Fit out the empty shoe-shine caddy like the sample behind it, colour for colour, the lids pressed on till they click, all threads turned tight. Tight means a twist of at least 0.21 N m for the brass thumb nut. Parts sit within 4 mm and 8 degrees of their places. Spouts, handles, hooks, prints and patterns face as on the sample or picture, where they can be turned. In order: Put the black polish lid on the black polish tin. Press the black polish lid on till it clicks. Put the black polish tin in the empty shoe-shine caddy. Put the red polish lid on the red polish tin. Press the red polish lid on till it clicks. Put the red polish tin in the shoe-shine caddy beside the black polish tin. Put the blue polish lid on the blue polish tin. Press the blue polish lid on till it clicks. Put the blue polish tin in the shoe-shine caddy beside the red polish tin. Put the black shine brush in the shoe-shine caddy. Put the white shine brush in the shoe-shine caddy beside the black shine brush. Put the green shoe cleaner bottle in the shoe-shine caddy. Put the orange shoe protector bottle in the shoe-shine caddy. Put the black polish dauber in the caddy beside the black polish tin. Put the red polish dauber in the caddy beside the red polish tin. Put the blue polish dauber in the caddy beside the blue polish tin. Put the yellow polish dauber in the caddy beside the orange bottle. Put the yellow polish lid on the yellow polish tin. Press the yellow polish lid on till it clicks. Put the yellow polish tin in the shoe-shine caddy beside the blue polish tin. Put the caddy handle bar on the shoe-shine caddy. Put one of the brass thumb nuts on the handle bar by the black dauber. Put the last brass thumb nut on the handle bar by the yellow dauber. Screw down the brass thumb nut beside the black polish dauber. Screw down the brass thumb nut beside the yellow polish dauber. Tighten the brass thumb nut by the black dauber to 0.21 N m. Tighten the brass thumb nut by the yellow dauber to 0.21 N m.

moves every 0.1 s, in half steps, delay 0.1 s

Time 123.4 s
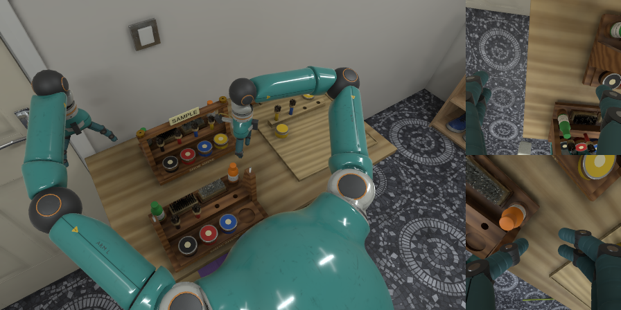C552 R511693408501600501521499598036t500473646i512526647m488526647e580644425 L395675392500600500582500558126t500575645i512426647m488426647e413639323

R571508602
R572508604500498500500
R574508603500496500500
R572506604
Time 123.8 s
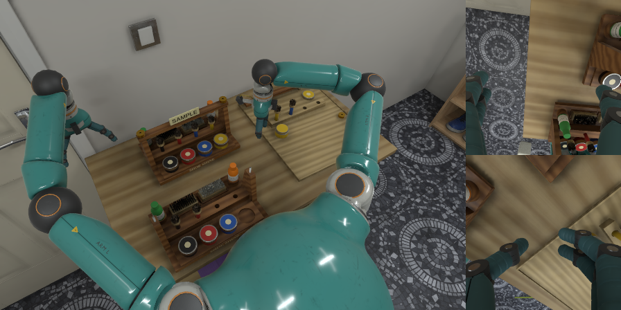C552 R527695430501600500519500598036t500473646i512526647m488526647e598647422 L395675392500600500582500558126t500575645i512426647m488426647e413639323

R571508602
R572508601500498500500
R572508601e521500490
R571508600500496500500e509498495
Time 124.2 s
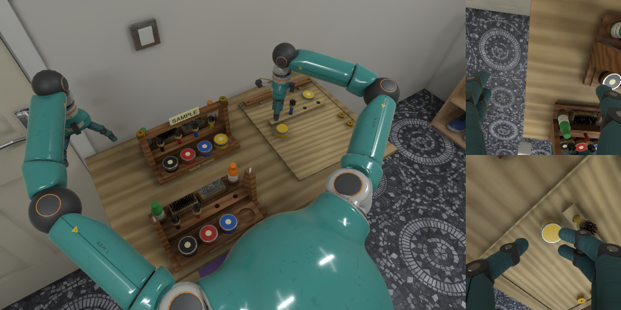C552 R543696452500600500517500598036t500473646i512526647m488526647e607648418 L395675392500600500582500558126t500575645i512426647m488426647e413639323

R566506594
R559506586
R546506566
R531504542
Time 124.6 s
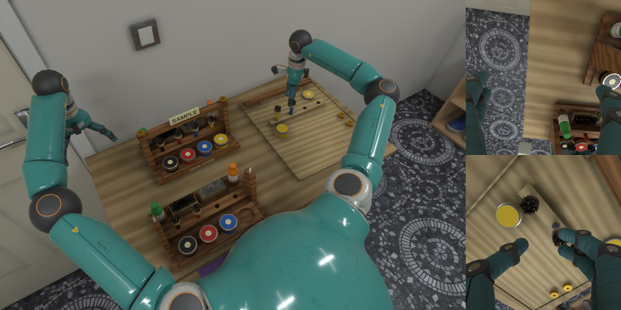C552 R557698472500600499516501599036t500473646i512526647m488526647e608649418 L395675392499600500582500558126t500575645i512426647m488426647e413639323

R514502520
hold
R498500501
hold
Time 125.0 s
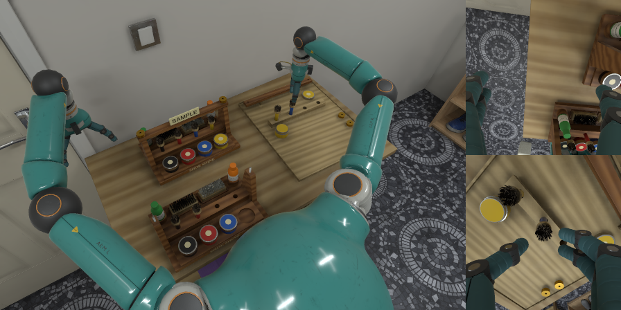C552 R559698476500600500516500599036t500473646i512526647m488526647e606650419 L395675392499600500582500558126t500575645i512426647m488426647e413639323

R500502500
R500514500
R500530500
R500540500
R500542500
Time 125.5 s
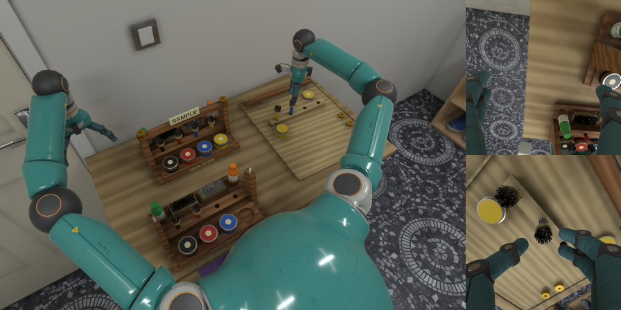C552 R559701476500600500516500599036t500473646i512526647m488526647e607650419 L395675392499600500582500558126t500575645i512426647m488426647e413639323

R500536500
R500528500
hold
R500504500
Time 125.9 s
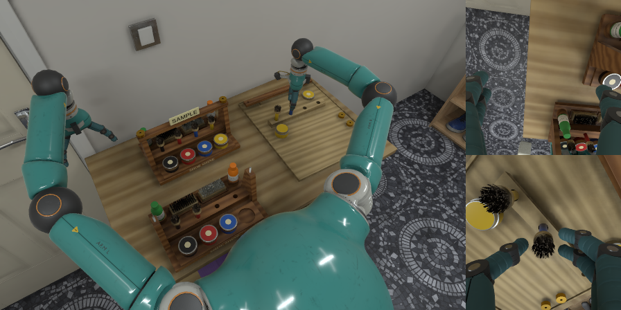C552 R559709476500600500516500599036t500473646i512526647m488526647e607653419 L395675392500600500582500558126t500575645i512426647m488426647e413639323

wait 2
R500502500t500506500i500494500m500495500
R500504500
Rt500506500i500494500m500495500
Rt500506500i500494500m500495500
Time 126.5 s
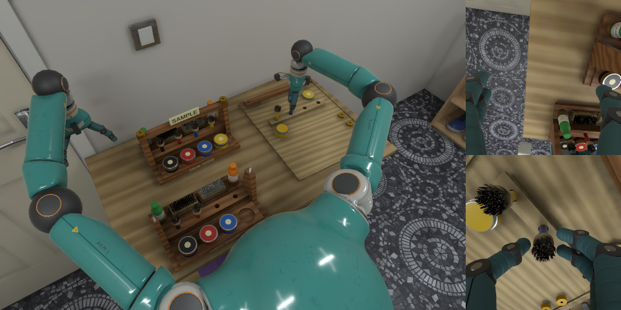C552 R559710476500600500516500599029t500477646i512523647m488523647e608653419 L395675392499600500582500558126t500575645i512426647m488426647e413639323

Rt500506500i500494500m500495500
Rt500506500i500494500m500495500
Rt500501500i500499500m500498500
Rt500505498i500496498m500497499
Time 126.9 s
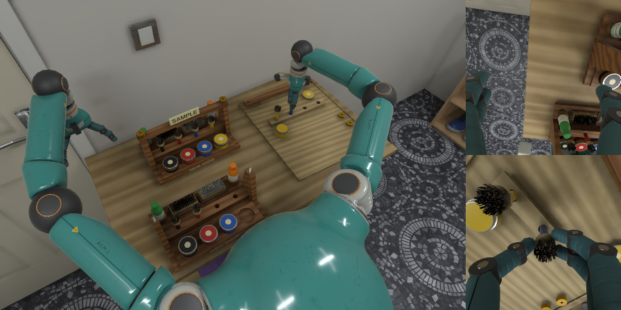C552 R559710476500600500516500599019t500482646i512518647m488518647e608653419 L395675392499600500582500558126t500575645i512426647m488426647e413639323

Rt500509496i500493497m500494498
Rt500512495i500491497m500492497
R500498500i500491497m500492497
R500492500t500511496i500490497m500491497
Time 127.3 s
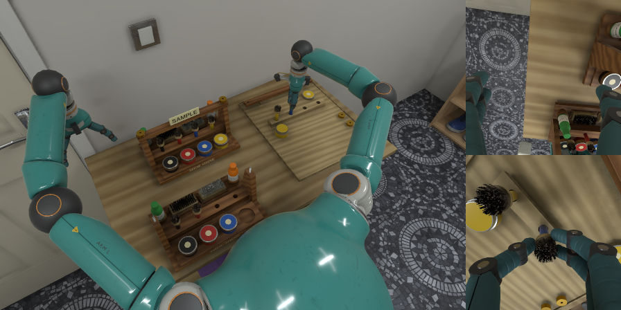C552 R559710476500600500516500599017t500483645i512517647m488518647e608653419 L395675392499600500582500558126t500575645i512426647m488426647e413639323

R500474500
R499454498
R492426491
R480406480
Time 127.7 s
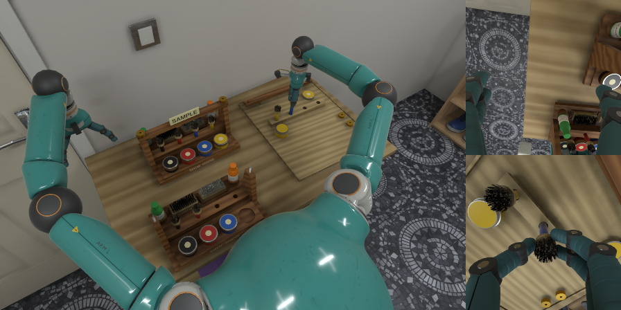C552 R559706476500600500516500599016t500483645i512516647m488518647e607652419 L395675392499600500582500558126t500575645i512426647m488426647e413639323

R461408457
R443422433e490472498
R431450415e490474498
R424472407e490488501
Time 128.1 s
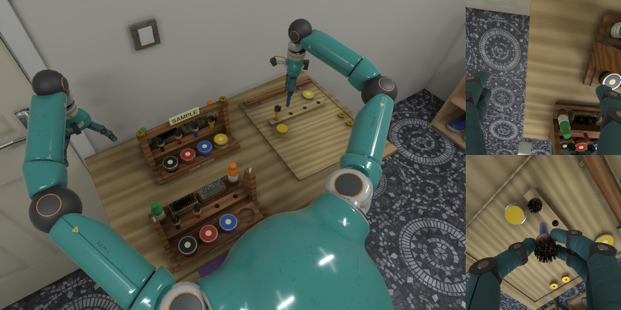C552 R553688469500600500516500599016t500483645i512516647m488517647e605646419 L395675392499600500582500558126t500575645i512426647m488426647e413639323

R425488401498500501500e484496506
R423490400e477490507
R425494396
R429494395
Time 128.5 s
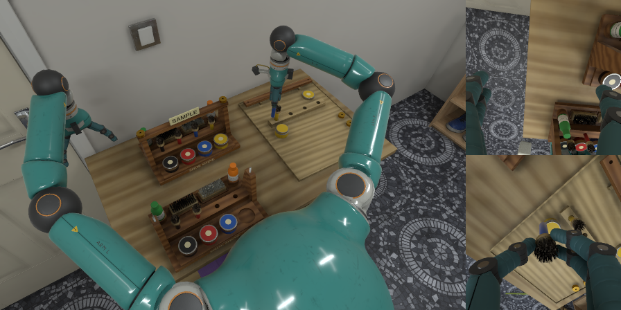C552 R535682446500600501516499599016t500483645i512516647m488517647e602644419 L395675392499600500582500558126t500575645i512426647m488426647e413639323

R431492393
R432492392
R434492391
R437492388e430482507
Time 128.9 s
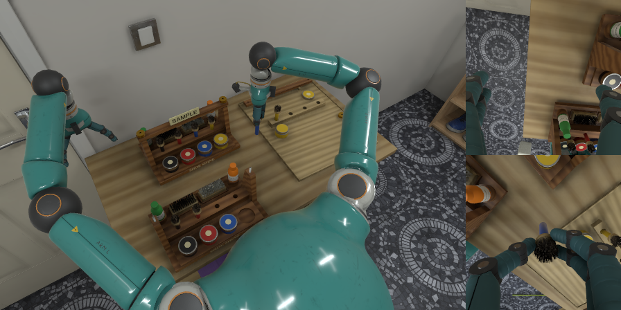C552 R520680423500600501516499599016t500483645i512516647m488517647e592642422 L395675392499600500582500558126t500575645i512426647m488426647e413639323

R440492388e425474501
R441492387
R444494385498500501500
R447496385
